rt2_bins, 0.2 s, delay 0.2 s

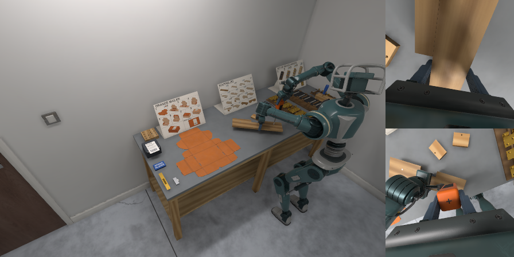R 411 75 288, 21 -6 -97, -21 -98 1, 42. L 473 178 52, 0 -1 -100, -75 66 -1, 76. Base. Camera -408 1347 1193, 66 -38 -65, -51 -86 -2

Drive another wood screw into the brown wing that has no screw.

0 128 128 124 128 128 128 181 128 128 128 128 128 128 103 128 128 128
